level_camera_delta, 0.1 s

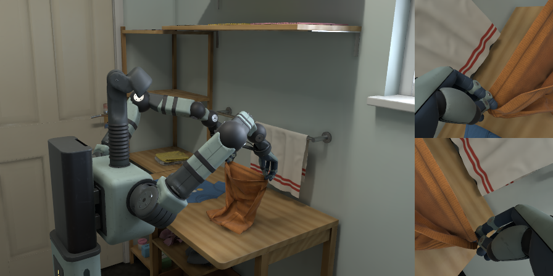R 223 515 1416, -5 100 -8, 69 9 72, 0, tips 12 47 99, 19 46 106, 4 35 100, -11 39 102. L 93 511 1597, -8 100 -3, -92 -9 -38, 0, tips 11 -46 99, 17 -37 102, 3 -48 105, -10 -40 102. Base. Camera 726, 0 25 97, 100 -1 0

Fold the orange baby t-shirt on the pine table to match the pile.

R494478495503500498500t506524483i496476487m500499500r500499500 L493478497502500498500t506478483i498513492m501514493r500500500
